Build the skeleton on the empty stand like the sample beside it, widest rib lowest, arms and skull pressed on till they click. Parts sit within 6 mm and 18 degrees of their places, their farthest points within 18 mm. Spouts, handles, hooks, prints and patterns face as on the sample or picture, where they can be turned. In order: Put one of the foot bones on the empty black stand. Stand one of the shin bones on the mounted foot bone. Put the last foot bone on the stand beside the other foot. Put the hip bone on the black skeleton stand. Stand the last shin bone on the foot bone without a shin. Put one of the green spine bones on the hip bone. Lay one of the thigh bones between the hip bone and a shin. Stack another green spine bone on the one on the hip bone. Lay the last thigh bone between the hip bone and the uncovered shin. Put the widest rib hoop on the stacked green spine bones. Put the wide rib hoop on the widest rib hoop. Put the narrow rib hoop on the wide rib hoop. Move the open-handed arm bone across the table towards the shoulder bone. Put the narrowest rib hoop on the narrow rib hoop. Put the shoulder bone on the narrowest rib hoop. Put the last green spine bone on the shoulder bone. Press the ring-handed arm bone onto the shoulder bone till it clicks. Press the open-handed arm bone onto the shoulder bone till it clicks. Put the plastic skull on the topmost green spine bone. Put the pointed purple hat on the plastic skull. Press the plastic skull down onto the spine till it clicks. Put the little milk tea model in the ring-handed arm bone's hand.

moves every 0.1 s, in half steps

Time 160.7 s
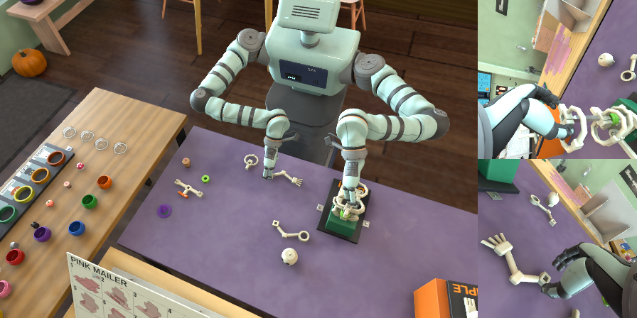C556 R510764413500600500463500407035t513515605i518563606m504563605e449715464 L566712359536592483534504594042t514486605i519435606m503429605e627694407

hold
hold
R499512503t500506500i500494500m500495500 L501502504498502501500
R499526503500502500500 L504508505496502501500
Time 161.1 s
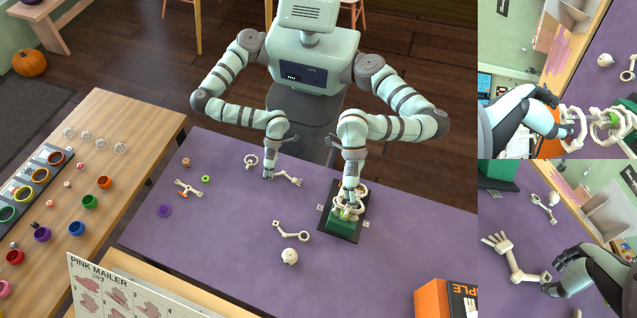C556 R510767413500600500463500407030t513518605i518560606m504561605e449716464 L566713359535592482535505594042t514486605i519435606m503429605e628694407

R501524504t500506500i500494500m500495500 L504508505
R501516504t500504499i500497499m500499499 L501506504
R499510503t500510498i499493498m500497499 L499506503
R499506503t500502500i500498500m500499500 L499506503
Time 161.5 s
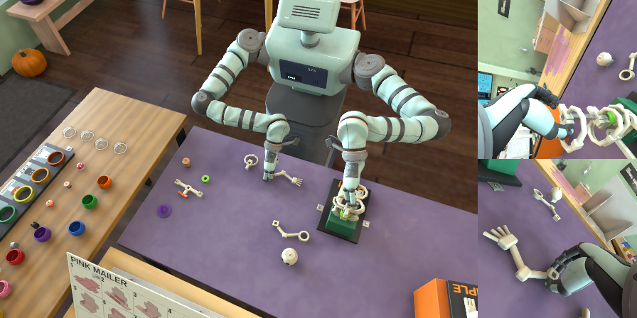C556 R510770413500600500462500407018t513525604i518555605m504557605e450719464 L566715359535592481535506594042t514486605i519435606m503429605e629695408

Rt500507499i500494499m500497500 L499508503
R499498503t501512496i500490497m500496499 L499514503
Rt501509497i499493498m500497499 L500524504
Rt501507498 L500534504
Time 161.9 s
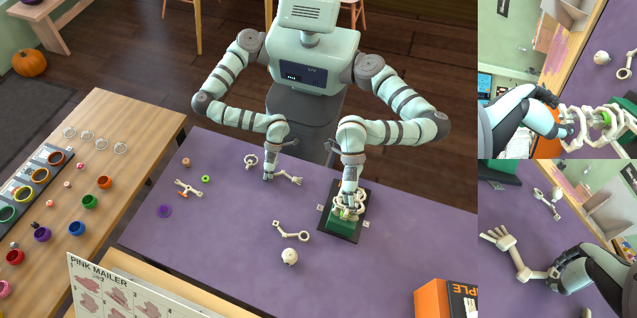C556 R510771413500600500462500407016t513526604i518554605m504555605e450719464 L567720359535592481535506594042t514486605i519434606m503429605e630697408

Rt501504499i500496499m500498500 L499538503
Rt501502499m500499500 L499540503
Rt501501500i500497500 L499532503
Rt500501500i500498500m500501500 L500522504
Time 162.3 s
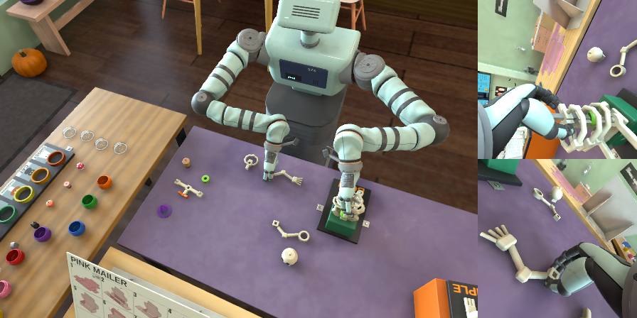C556 R510771413500600500462500407017t513524604i518553605m504555605e450719464 L566728359535592481535506594042t514486605i519434606m503429605e631702408

Rt500501500i500499500 L500512504
Rt500501500 L499508503
hold
Rt500501500
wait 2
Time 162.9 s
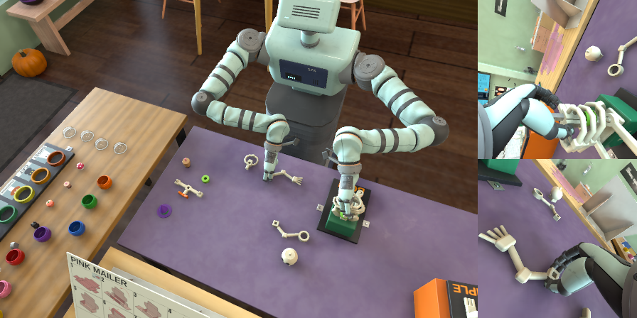C556 R510771413500600500462500407019t513523604i518554605m504556605e450719464 L566731359535592481535506594042t514486605i519434606m503429605e631703408

Rt501500500
hold
hold
Rt500508501i500495500m500494501
hold
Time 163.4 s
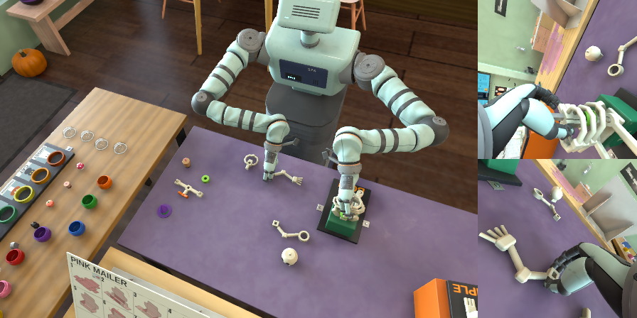C556 R510771413500600500462500407018t513523605i518553606m504555605e450719464 L566731359535592481535506594042t514486605i519434606m503429605e631703408

Ri500495500m500493500
Rt500507499m499492498
Rm499491498
Rm500492498
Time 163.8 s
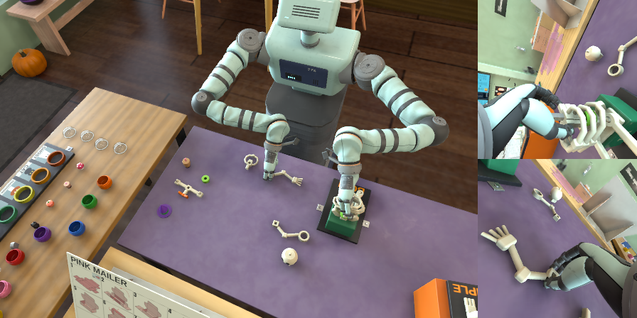C556 R510770413500600500462500407016t513524606i518552606m503552607e450719464 L566731359535592481535506594042t514486605i519434606m503429605e631703408

hold
hold
hold
R496486500 Lt500496500i500504500
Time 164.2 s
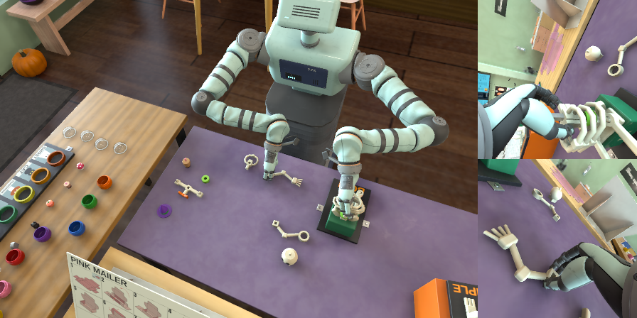C556 R510770413500600500462500407016t513523607i518551606m503550607e450719464 L566731359535592481535506594042t514486605i519434606m503429605e631703408

R490474495 Lt501500500i500501500
R481472490500490500500 Lt500501500i500499500m500499500
R475476486500480500500 L500494504t500502500i500498500m500498500
R473482485499472498500 L496482506t500502500i500498500m500497500
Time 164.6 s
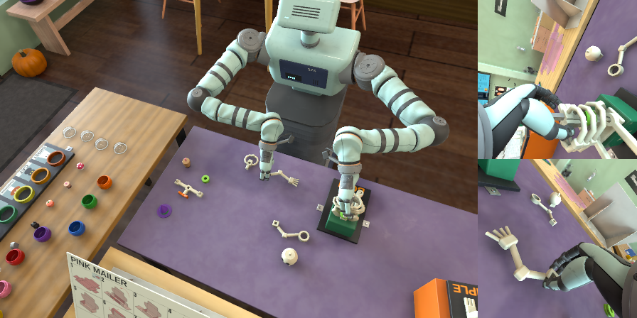C556 R505765410500600500472500404015t514522607i518551606m503550607e446717466 L566730359535592481535506594045t514488605i519432606m503428605e631703408

R473486485499468498500 L491470510t500503500i500497500m500496500
R473490485498466501500 L475466524501500502500t500508500i500491499m500493500
R475494484498464501500 L457472540501500504500i499493499m500495500
R475494486500464500500 L442490554502500506500t499505499i499496499m500499500
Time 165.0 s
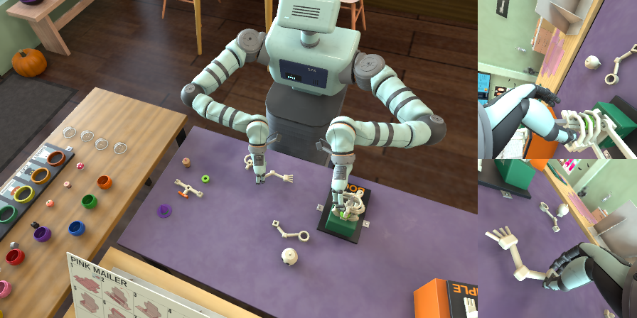C556 R500764406500600500498500400015t514522607i518551606m503550607e440717472 L559725365533593482535506594059t513495605i518425606m503422605e627699407

R475494486500464500500 L430508563505500507500m500502500
R475496486500466500500 L429520566505500509500m500504500
R476498488500466500500 L431528565505500509500i500501500
R477496485500464500500 L431532565506500511500
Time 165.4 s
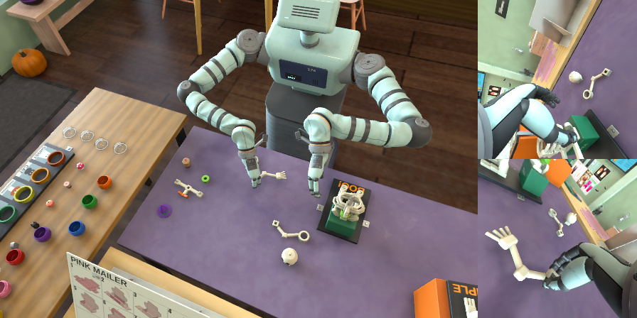C556 R495764403500600500521500402015t514522607i518551606m503550607e436717477 L545729378528595485534505594059t513496604i518425605m503425605e616698403

R477496485500464500500 L432534562505500513500e443520490
R475498486500466500500 L434536562507500512500e441526492
R475500484497466499500 L434536562507500512500e436524494
R475500484497468499500 L434536562507498512500e433524498
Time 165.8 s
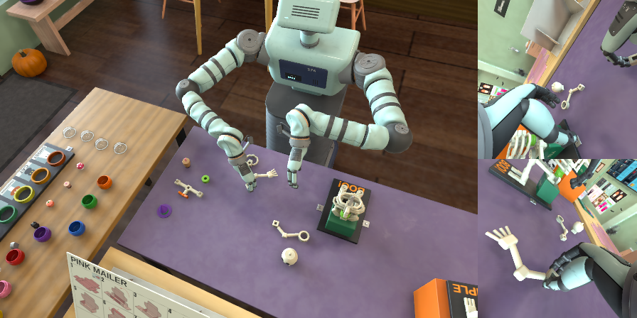C556 R489764398501600500549500413015t514522607i518551606m503550607e434717478 L528739393518598490533504594058t513496604i518426605m503425605e602702402

R475502484498472501500 L434536562507500512500
R479504484498480501500 L434536562505500513500
R484508491500486500500 L434538564505500513500
R490508497 L434536564506500511500
